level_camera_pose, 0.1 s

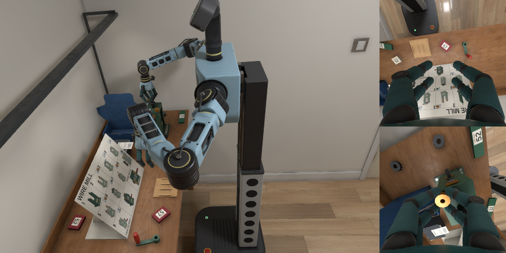R -326 886 1510, 0 100 0, 91 0 -41, 7, tips 19 -11 131, 19 12 131, -19 12 131, -19 -13 131. L -225 756 823, 1 100 0, -19 0 -98, 37, tips 19 27 131, 19 -26 131, -19 -26 131, -19 26 131. Base. Camera 1897, -5 59 80, 100 8 0
R418722627500600500591500459007t500500500i500500500m500500500r500500500 L444689456501600500481500402037t500500500i500500500m500500500r500500500 B500500500

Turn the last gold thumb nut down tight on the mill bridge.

R419722627500600500563500423000t500510495i500484492m500483492r500518491 Lr500499500
